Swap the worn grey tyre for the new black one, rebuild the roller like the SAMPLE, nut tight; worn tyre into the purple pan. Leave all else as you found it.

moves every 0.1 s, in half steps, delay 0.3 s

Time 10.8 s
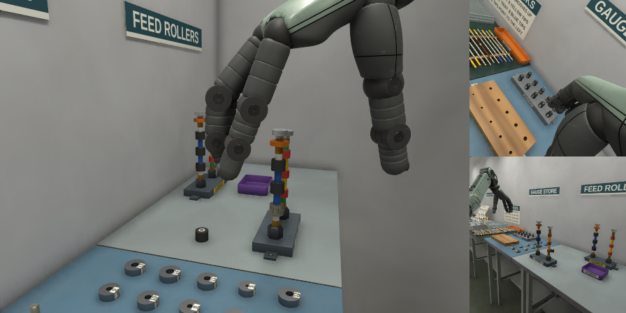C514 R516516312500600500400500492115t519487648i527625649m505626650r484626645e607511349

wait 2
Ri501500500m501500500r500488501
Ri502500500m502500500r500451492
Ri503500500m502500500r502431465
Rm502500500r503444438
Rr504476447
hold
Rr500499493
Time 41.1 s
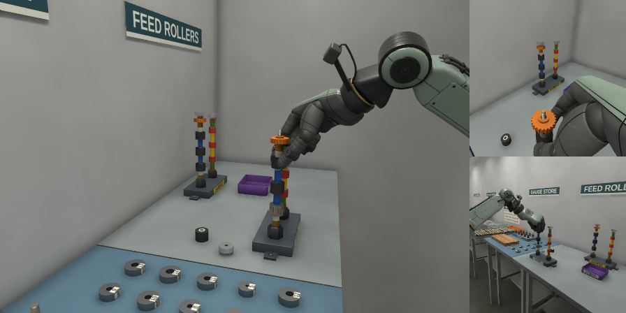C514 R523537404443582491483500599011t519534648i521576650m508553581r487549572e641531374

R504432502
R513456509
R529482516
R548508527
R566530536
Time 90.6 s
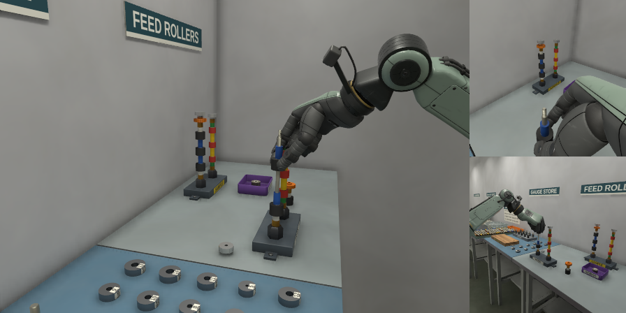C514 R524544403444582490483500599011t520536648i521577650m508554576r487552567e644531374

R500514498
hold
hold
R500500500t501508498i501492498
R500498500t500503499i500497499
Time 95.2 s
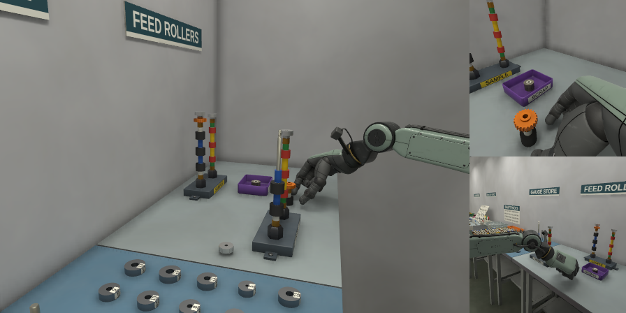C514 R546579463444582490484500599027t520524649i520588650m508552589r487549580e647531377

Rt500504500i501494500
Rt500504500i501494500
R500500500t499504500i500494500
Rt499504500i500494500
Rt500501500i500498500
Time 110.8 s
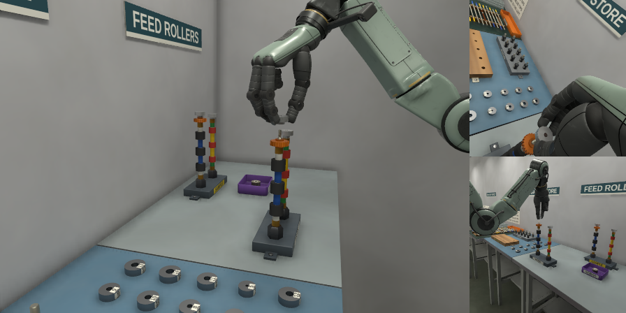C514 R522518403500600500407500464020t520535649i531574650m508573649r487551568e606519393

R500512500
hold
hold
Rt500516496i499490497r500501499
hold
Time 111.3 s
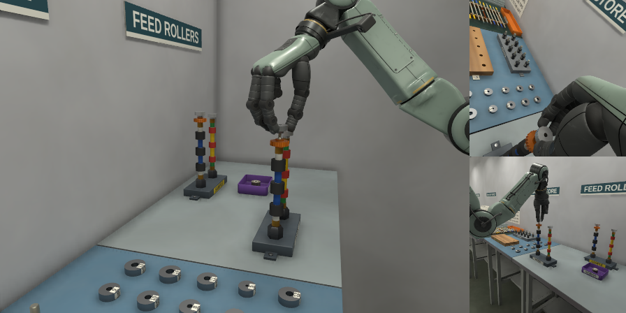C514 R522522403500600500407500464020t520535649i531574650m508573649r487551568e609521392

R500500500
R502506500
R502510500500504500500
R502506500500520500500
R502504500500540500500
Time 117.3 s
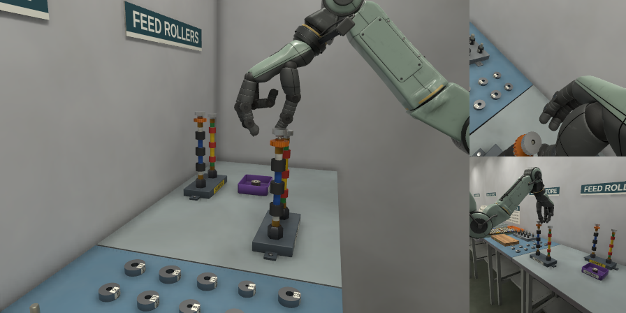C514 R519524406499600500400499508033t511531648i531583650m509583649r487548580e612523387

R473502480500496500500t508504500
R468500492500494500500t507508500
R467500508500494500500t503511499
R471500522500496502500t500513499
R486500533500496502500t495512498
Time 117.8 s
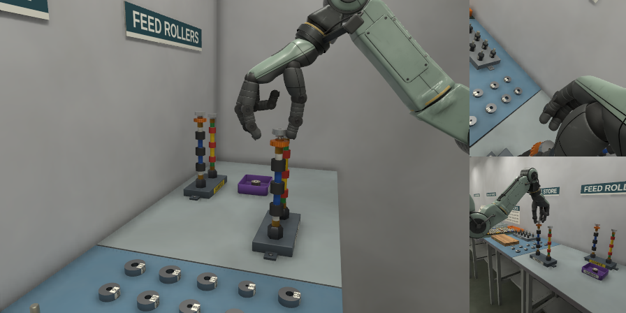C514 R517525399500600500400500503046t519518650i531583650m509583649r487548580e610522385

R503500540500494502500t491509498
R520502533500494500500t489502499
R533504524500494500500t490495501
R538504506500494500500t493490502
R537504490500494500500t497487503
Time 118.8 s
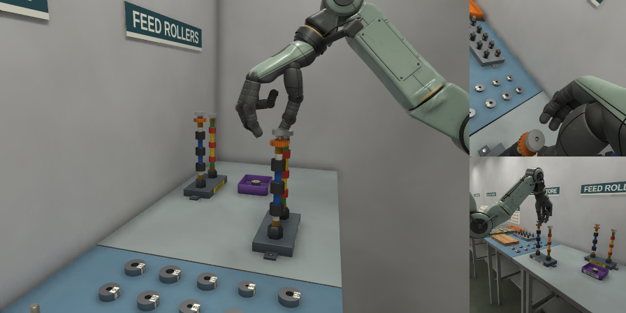C514 R520524404499600500400499493037t512527648i531583650m509583649r487548580e612523388

R469500488498496500500t504507500
R466500504498494500500t501509499
R467500518500494500500t499511499
R480500533500496502500t495510499
R499500542500496502500t491507499
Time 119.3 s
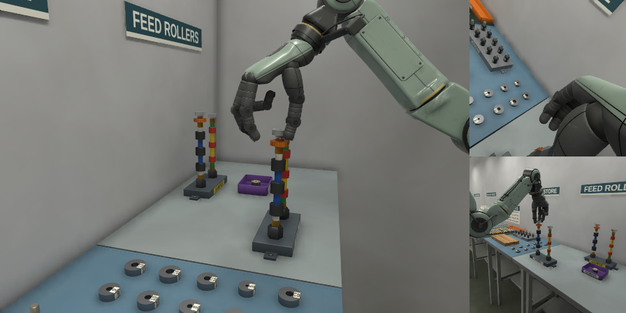C514 R516525398500600500401500489045t523520650i531583650m509583649r487548580e609522387

R517502539500494500500t490502499
R532502528500494500500t490495500
R539504511500494500500t494490501
R538502494500494500500t498487502
R531502482500494500500t502489502
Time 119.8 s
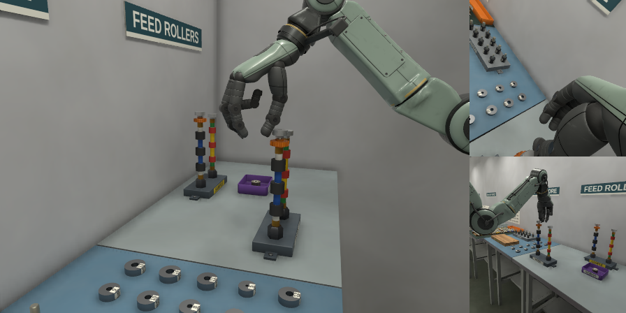C514 R512524404500600500401500484024t521540647i531583650m509583649r487548580e605519391

R520502477t504492502
R509502485t505496501
R502500494500500498500t505499501
Rt503503500
Rt501505499
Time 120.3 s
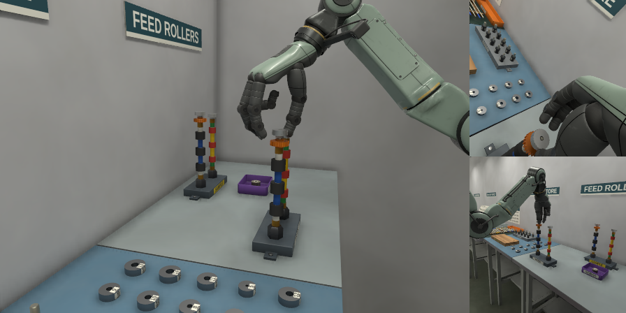C514 R520525403499600500402499479039t515525649i531583650m509583649r487548580e611522390

R502500502t500504499i500498500m500499500
R508500501i500495500m500496500
R516500501t500501500i500495500
R512500501500502500500i500495500m500496500
R504500500500504500500i500495500m500496500
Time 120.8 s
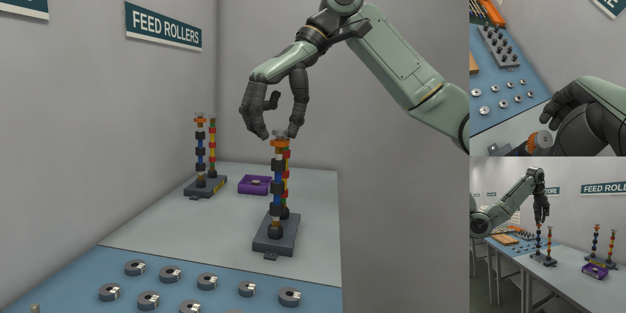C514 R521525403500600500402500479037t519526649i531582650m509582649r487548580e611522389

Ri500495500m500496500
R500500500500502500500i500494500m500495500
R500500500500508500500t501505499i499498499m499499499
R502502500500516500500t501517496i498494497m499495497r500500498
R502502500500534500500t503528492i498489495m499489495r500500496
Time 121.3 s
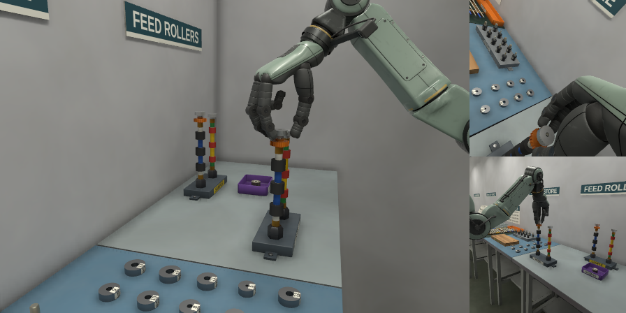C514 R523525403500600500402500481030t519527649i531575650m509577650r487548580e613523389

R502500500500552500500t503532489i497484494m499485493
R502498502500560500500t503527491i498486495m499486494r500500496
R500498502502562500500t503521494i498488496m500487495r500500497
R500498502502564498500t505524492i498487496m500485494r500500497
R502498504500564500500t507528490i497486495m500483493r500501497
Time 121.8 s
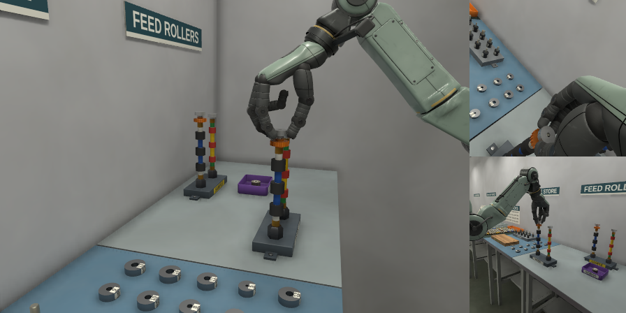C514 R523525402500600499401500512019t518536647i531572649m507576649r487549576e615525384

R502500504500562500500t509530489i496486495m499481492r500501497
R502498504502562498500t510532488i496484494m498479491r500501497
R504498504502564498500r500501497
R504500502500560500500t513532488
R504500502500538498500
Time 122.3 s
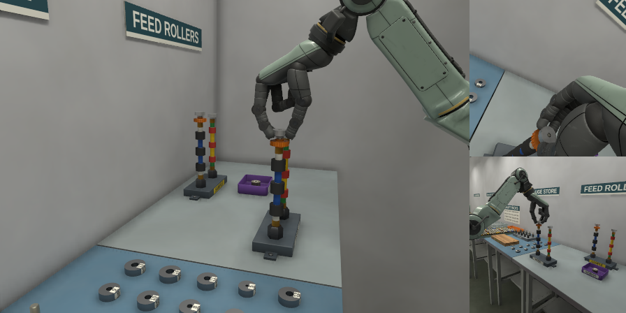C514 R522525402499600499421500561018t514536647i531570649m509576649r487549571e613524379

Rt515533488i496484494m500481492r500501499
hold
Rt517533488i495482493
Rt513525492i496486495m501486494
R504500502500500500500t504509498i499495498m500495498
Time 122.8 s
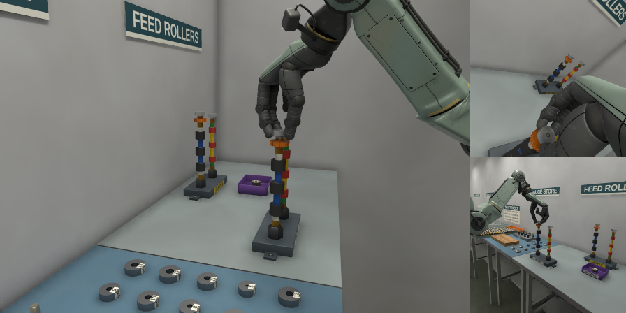C514 R522525403500600500451500587016t512536647i532570649m506574649r487551568e608522376

R504500502500498500500t500499500i500500499m499500500
R504500502500492498500i500501500m499500500
R504500502498484498500m500501500
R504500500498456500500t500499500i499500500
R502500500500428500500t500497499i499502499m500503499
R502500500500414500500t502494500i499507499m501507499r500499504
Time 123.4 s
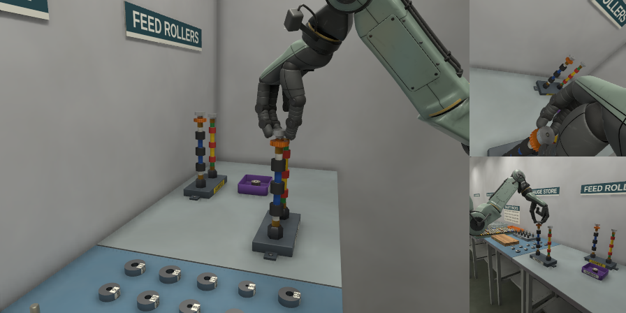C514 R522525403500600501448499585020t512534647i533572650m506575650r487551567e609522376

R502500500500412500500t505496501i499509499m501507500r500499506
R500500500498412500500t505499502i498508500m502503501r500499506
R498500500498418502500t504501501i499502501r500499506
R500498500500448502500r500499506
Rt502501500r500499505
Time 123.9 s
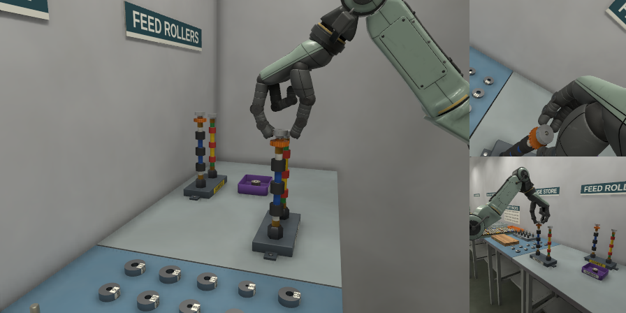C514 R523525403501600501405500531034t516529648i532581649m507582649r487550572e615524384

Rt501500500
hold
Rt500501500i500497500m500498500
Rt501504500i500494500m500495500
Ri500494500m500495500
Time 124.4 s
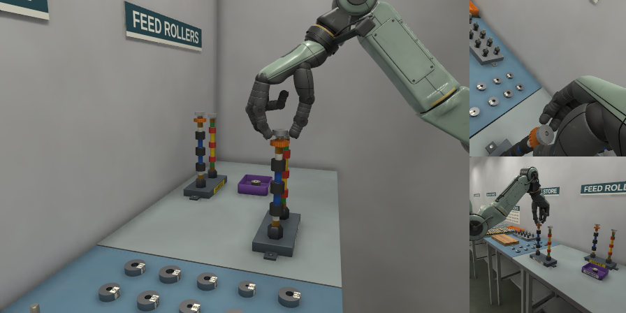C514 R523525403500600501400500500032t519531648i531582650m508582650r487549580e614524386

R500500500500502500500t500504500i500494500m500495500
Rt500503501i500499500m500495500
R500500498500502500500t500499500i500498499m500499499
R500502498498504500500t501513496i499492497m500494497r500500498
R500502500500508500500t503524492i498487496m499489495r500500496
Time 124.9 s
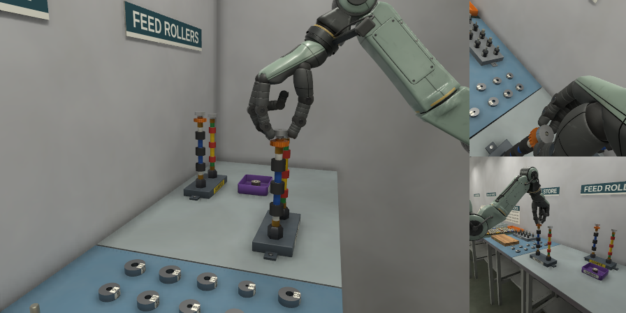C514 R523525403500600500400500501024t520534648i531576651m508577650r487549580e614524386

R500500500500514500500t503525492i498487496m499489495
R500500500500534500500i498487496m499488495r500500496
R500500500500554500500r500500497
R500498500500562500500t505524492r500500497
R500498500502564500500t508528491i497487496m500486495r500501497
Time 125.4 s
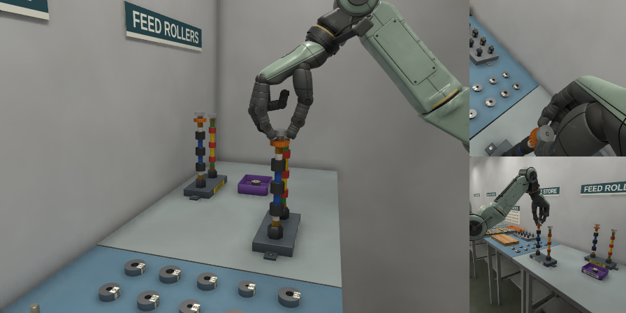C514 R523525403500600500401500511019t518536648i531574650m508574649r487549576e615524384

R502498502502566498500t511531489i497486495m500484493r500501497
R500498502500564498500t514534487i496484494m499482492r500501497
R500500502500564500500t516533487r500501497
R500498498502560500500t518533487
R498498496502538498500t519533487i496482493m500488494r500501498
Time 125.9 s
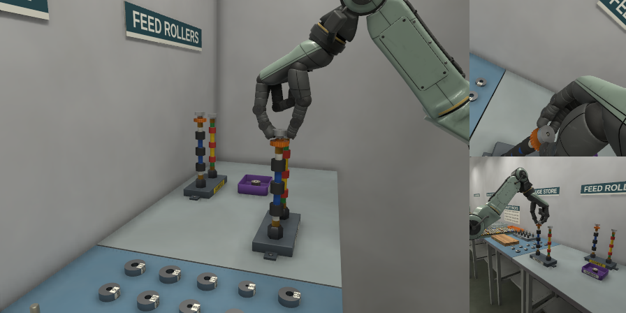C514 R522525403500600500420500560017t511538647i532572650m508575650r487550571e613524379

Rt520532487i496480492m500489495
hold
R494498496500500500500t521532487
hold
Rt516525491i496484494m500494497
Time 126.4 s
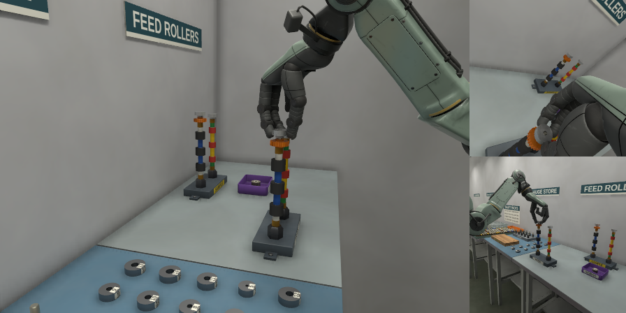C514 R523525404500600500451500587013t510540647i532574650m507570648r487551567e608522376

Rt505509498i498494498m500499499
Rt499500500i500499500m500501500
Rt500499500i499500500m500501500
Ri500501500
Rt502500500m500501500
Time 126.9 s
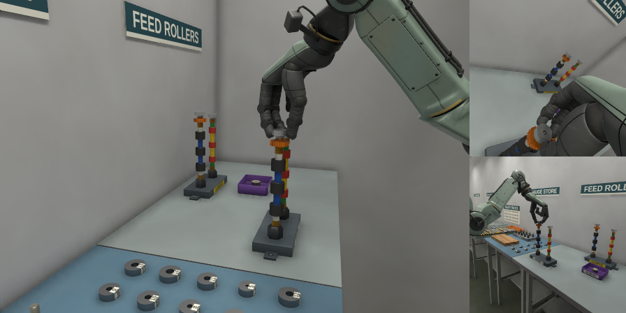C514 R523525404500600501452499588014t511539647i533575650m507569648r487551567e608522376

Rt502498500i500503500m500502500
Rt504494500i499506499m500507500r500499504
Rt508490501i499508500m501513501r500497507
Rt507489501i499510500m501517501r500497508
Rt504489501i499510500m501513501r500499507
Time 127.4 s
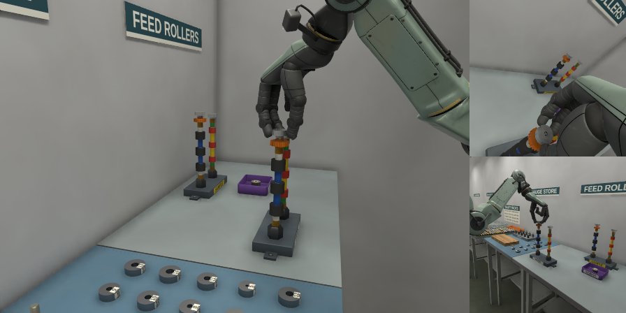C514 R523525403500600501452499588021t511535647i533578650m507574648r487551567e608522376

Rt502490501i499510500m500510501r500500505
Rt501490500i499510500m500508500
Rt501491500i500509500m500508500
Rr500500501
hold
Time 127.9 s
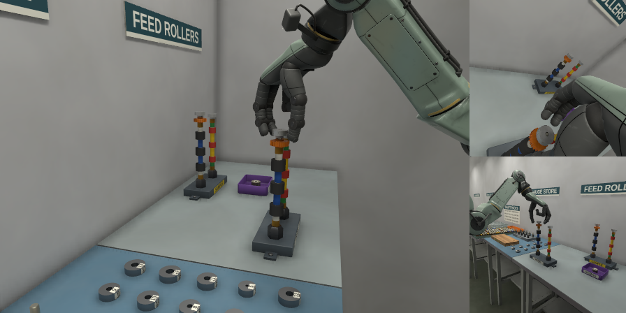C514 R522525403500600500451500587056t519519649i531593650m508594650r487548578e608522376

Ri500501500
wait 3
R500496500498500502500
R502486500495500508500
R504476502491500515500
R510466501486500523500
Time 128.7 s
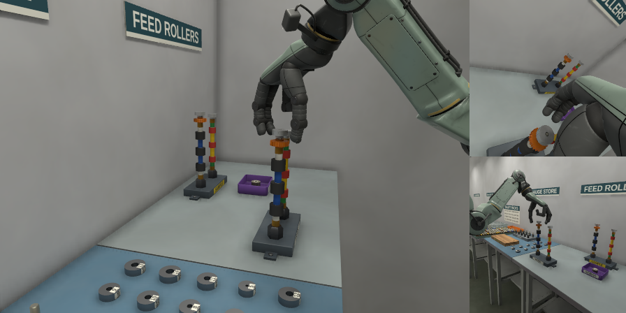C514 R522525403500600500451500587070t519511649i531601650m508601650r487548580e608522376

R518460501484500527500
R534460496486500525500
R551460491489500521500
R559468488491500515500
R553476487493500512500
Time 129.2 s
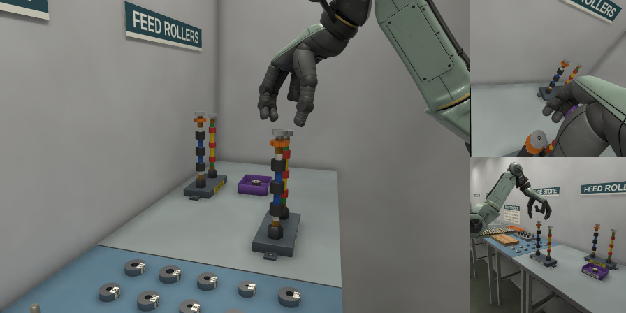C514 R525516403481598489451500587070t520511649i531601650m508601650r487548580e612524378

R531486492
hold
hold
R498502500
hold
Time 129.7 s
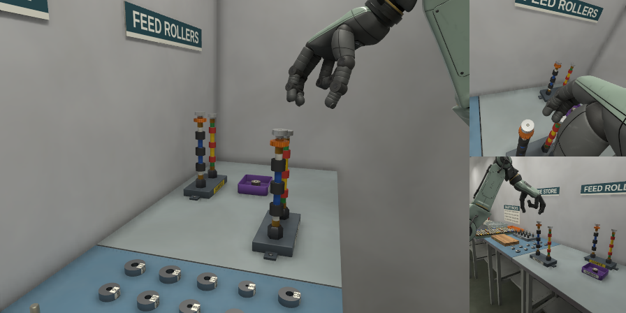C514 R537509400470594483451500587070t520511649i531601650m508601650r487548580e622527378

hold
hold
hold
hold
hold
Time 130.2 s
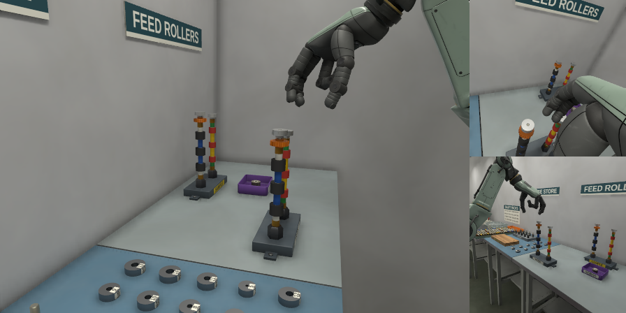C514 R536509400470594483451500587070t520511649i531601650m508601650r487548580e621527378

hold
hold
hold
hold
hold
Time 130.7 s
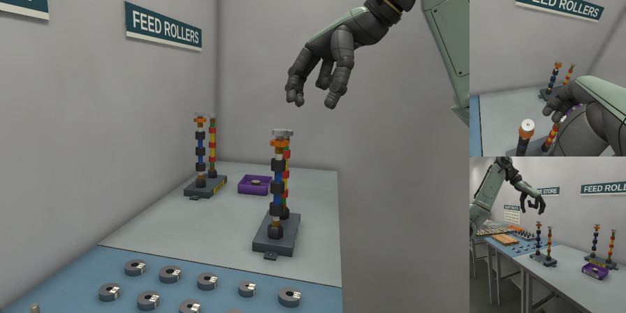C514 R536509400470594483451500587070t520511649i531601650m508601650r487548580e621527378

hold
hold
hold
hold
hold
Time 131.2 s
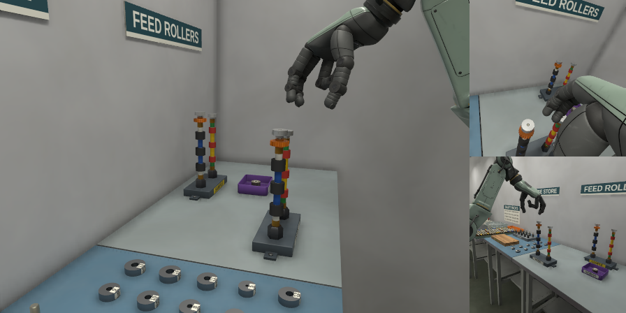C514 R536509400470594483451500587070t520511649i531601650m508601650r487548580e621527378

done
